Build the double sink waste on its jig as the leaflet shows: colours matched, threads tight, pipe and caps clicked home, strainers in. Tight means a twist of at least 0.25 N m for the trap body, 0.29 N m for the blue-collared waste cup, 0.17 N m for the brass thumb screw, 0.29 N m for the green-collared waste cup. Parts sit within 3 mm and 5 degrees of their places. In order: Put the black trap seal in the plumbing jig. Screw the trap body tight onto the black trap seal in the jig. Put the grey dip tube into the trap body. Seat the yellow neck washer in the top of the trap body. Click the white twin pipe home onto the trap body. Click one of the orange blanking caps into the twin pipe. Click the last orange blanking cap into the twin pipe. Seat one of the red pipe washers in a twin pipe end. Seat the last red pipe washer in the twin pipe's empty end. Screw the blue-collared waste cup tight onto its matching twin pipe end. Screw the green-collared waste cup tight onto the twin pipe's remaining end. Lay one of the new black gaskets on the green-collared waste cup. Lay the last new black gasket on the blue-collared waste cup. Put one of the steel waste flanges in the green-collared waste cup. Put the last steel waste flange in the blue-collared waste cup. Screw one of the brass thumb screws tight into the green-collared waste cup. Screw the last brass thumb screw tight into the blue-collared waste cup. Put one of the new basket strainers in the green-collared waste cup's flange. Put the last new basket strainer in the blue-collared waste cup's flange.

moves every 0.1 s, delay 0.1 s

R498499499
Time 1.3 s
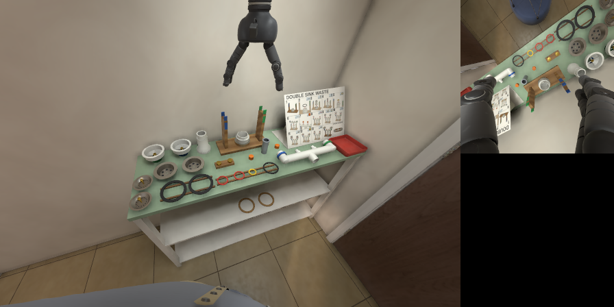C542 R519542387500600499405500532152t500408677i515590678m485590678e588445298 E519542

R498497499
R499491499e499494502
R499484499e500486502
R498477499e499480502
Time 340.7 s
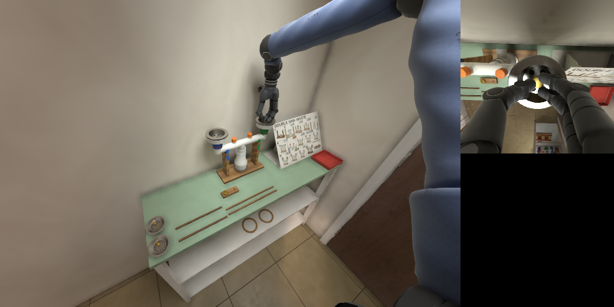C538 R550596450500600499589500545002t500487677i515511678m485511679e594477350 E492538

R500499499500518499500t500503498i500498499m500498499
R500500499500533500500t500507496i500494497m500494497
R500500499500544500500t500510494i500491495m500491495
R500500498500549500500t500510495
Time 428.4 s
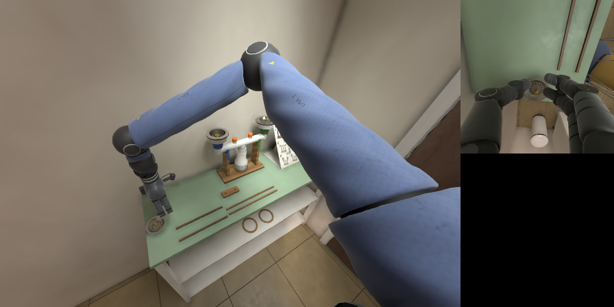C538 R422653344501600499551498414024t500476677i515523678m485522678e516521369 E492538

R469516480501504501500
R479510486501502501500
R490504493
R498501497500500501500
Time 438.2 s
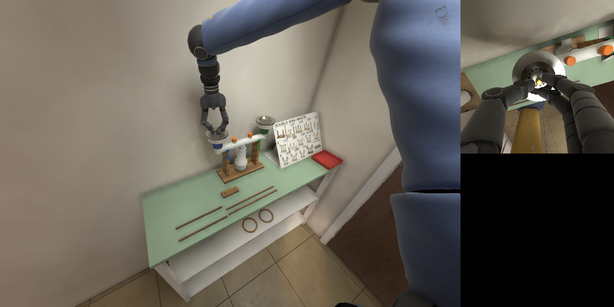C538 R483591412504600503599496514010t500483677i515519678m485513677e569471352 E492538

Ri500501500
Rm500503500
hold
hold
R499485499t500492500i500508500m500508500
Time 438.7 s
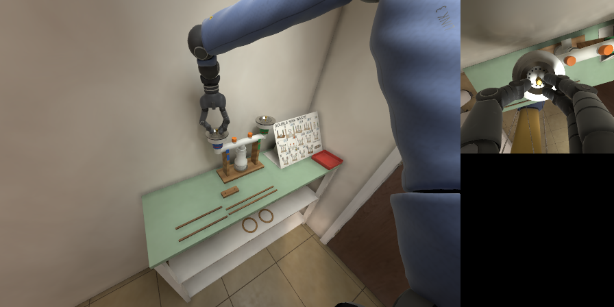C538 R483591412504600503599496514021t500477677i515521678m485521678e569471352 E492538

R499472498500501500500t500483500i500516500m500517500
R500469495500504500500t500482500i500518500m500518500
R503475492500509500500
R506477486500515501500
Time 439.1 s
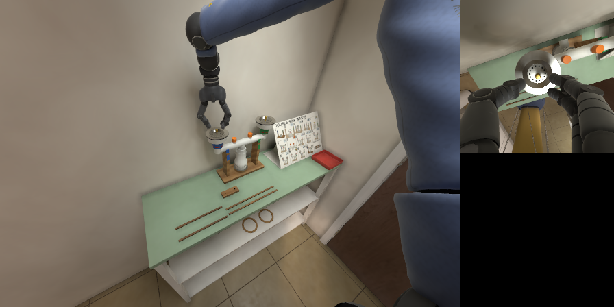C538 R484581411504600503599496510053t500461677i515537678m485537678e571467348 E492538

R510479479500521501500
R515480471500528501500e527496492
R517481465499534502500e528490485
R518484462499537502500e528487482
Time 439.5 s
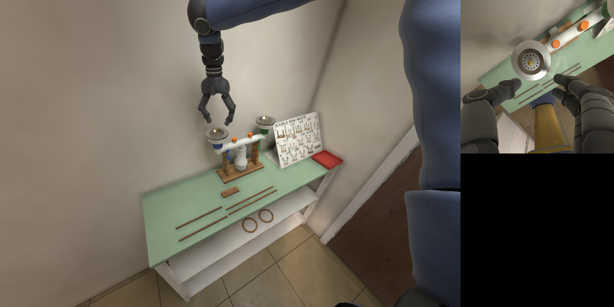C538 R489573401502600503597498474060t500458677i515540678m485540678e583463343 E492538

R518487462499538501500e530494486
R519490460498537501500e535503491
R522492456498537502500e540506490
R522493457498531501500e534496481
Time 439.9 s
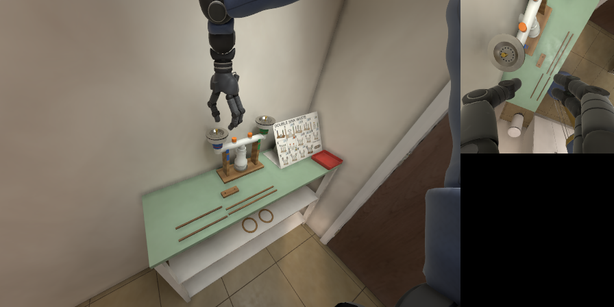C538 R498567385501600501568501427060t500458677i515540678m485540678e598462337 E492538

R517495465498519500500e522490480
R509496477499508500500e512494488
R502498490e506499496
hold
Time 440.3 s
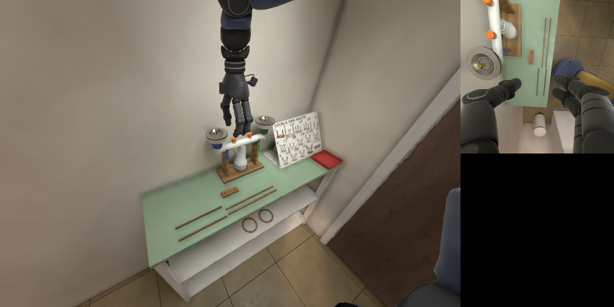C538 R504566373500600501547501412060t500458677i515540678m485540678e604459331 E492538

hold
hold
hold
R499498497
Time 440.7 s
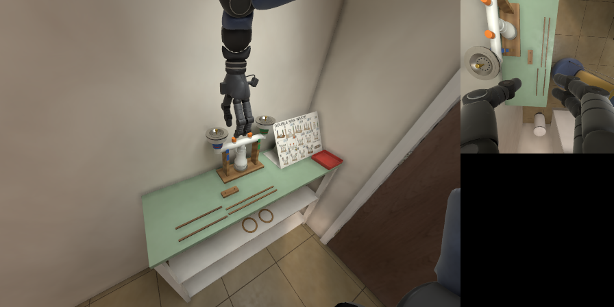C538 R504566373500600500548500412060t500458677i515540678m485540678e605458330 E492538

hold
hold
hold
hold
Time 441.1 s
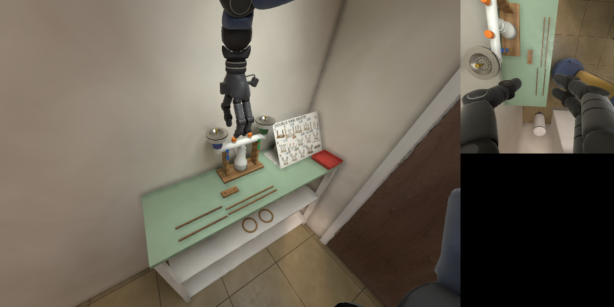C538 R504566373500600500548500412060t500458677i515540678m485540678e605458330 E492538

hold
hold
hold
hold
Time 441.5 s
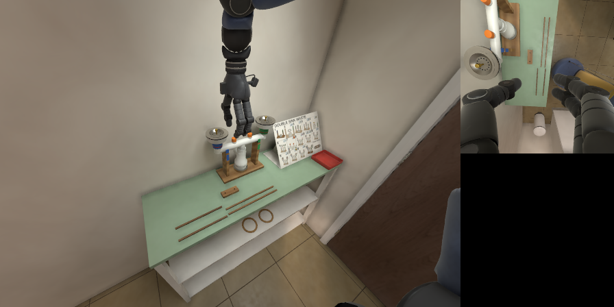C538 R504566373500600500548500412060t500458677i515540678m485540678e605458330 E492538

hold
hold
hold
hold
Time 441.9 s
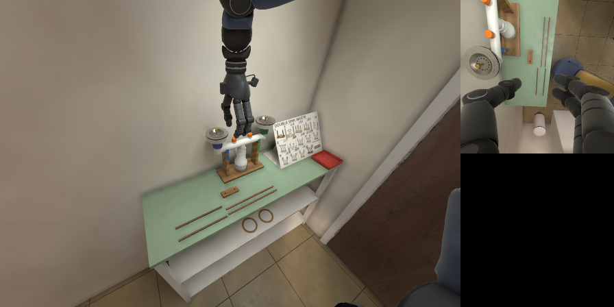C538 R504566373500600500548500412060t500458677i515540678m485540678e605458330 E492538

done
